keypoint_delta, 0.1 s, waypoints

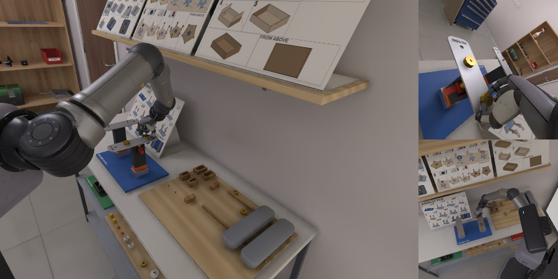R -234 484 890, 0 100 1, -89 0 46, 11, tips 14 22 90, 15 55 91, 5 37 59, -8 34 52. Base. Camera 655, 3 47 88, 100 -5 0

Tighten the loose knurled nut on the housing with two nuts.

R501498499476501494522501504t501507497i501492497m500500497r500500498 B500500500
